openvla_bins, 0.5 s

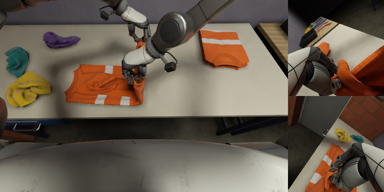R -36 -64 480, -3 48 88, -100 -8 0, 0, tips 18 47 132, 28 58 135, 6 60 136, -12 54 131. L -18 -259 580, 6 47 88, -99 -4 9, 1, tips 18 -47 131, 25 -64 136, 6 -65 136, -11 -58 132. Base. Head 0 62. Camera 1429, 0 -46 -89

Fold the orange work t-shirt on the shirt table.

79 118 116 126 126 127 0 128 128 128 128 128 128 128 128 128 128 128 128 79 118 116 127 132 126 0 128 128 128 128 128 128 128 128 128 128 128 128 128 128 128 128 128
